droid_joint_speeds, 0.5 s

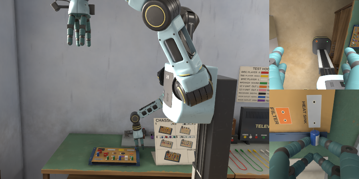R joints -42 52 9 95 54 -69 90, 186 -485 52, -20 1 -98, -4 -100 0, 11, tips 19 -12 131, 19 15 130, -19 4 130, -19 -8 131. L joints 155 14 -140 56 -28 110 -65, 460 181 729, 0 0 -100, 0 -100 0, 112, tips 19 66 131, 19 -66 131, -19 -66 131, -19 66 131. Torso joints 857. Base. Camera 308 956 702, -5 -98 -17, -100 4 3

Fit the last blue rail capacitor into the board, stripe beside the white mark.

[0.15, 0.11, -0.11, 0.00, 0.07, -0.33, 0.08, 1.00, 0.000, -0.009, 0.003, 0.000, 0.014, 0.005, 0.000, 0.014, 0.007, 0.000, -0.015, 0.006, 0.00, 0.00, 0.00, 0.01, 0.00, 0.00, 0.00, 0.00, 0.000, 0.000, 0.000, 0.000, 0.000, 0.000, 0.000, 0.000, 0.000, 0.000, 0.000, 0.000, 0.000, 0.000, 0.000, 0.000]
